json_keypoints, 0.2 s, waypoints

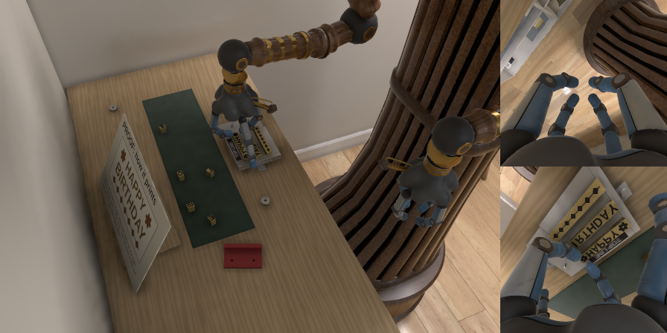R 472 -211 856, 0 0 -100, 100 -6 0, 19, tips 0 -19 163, 135 0 164, 0 19 164, -135 0 164. L 177 240 874, 0 0 -100, -1 -100 0, 34, tips 0 27 179, 27 0 179, 0 -27 178, -27 0 179. Base. Camera 826 638 1844, -27 -57 -78, -91 42 0
{"right": {"points": [471.5, -210.4, 976.2, 452.5, -209.3, 856.1, 490.9, -211.8, 856.2], "thumb": [0.0, -19.0, 163.1], "index": [135.1, 0.2, 163.9], "middle": [-0.1, 19.2, 163.6], "ring": [-135.1, -0.3, 164.3]}, "left": {"points": [176.6, 240.5, 994.0, 176.5, 213.3, 874.0, 177.0, 267.2, 873.9], "thumb": [0.0, 26.9, 178.8], "index": [26.5, 0.0, 178.6], "middle": [0.0, -26.6, 178.5], "ring": [-27.1, 0.1, 179.3]}, "base": [0.0, 0.0, 0.000]}

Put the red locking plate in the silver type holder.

{"right": {"points": [471.4, -210.4, 1002.2, 453.0, -209.3, 882.1, 490.3, -211.7, 882.2], "thumb": [0.0, -18.0, 163.1], "index": [141.1, 0.3, 160.9], "middle": [-0.1, 18.8, 163.6], "ring": [-138.0, -0.3, 162.4]}, "left": {"points": [177.1, 240.4, 994.0, 177.0, 213.0, 874.0, 177.0, 267.5, 874.0], "thumb": [0.0, 27.1, 178.6], "index": [27.7, 0.0, 178.8], "middle": [0.0, -27.3, 178.8], "ring": [-27.4, 0.0, 178.8]}, "base": [-0.2, -0.6, 0.000]}
